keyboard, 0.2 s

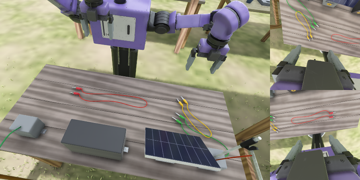R -130 351 549, 0 100 0, -99 0 13, 94. L 302 407 431, 0 100 0, -99 0 13, 94. Base. Camera 772, 5 80 60, 100 -6 0

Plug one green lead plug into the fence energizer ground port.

B 21 0 -0.5
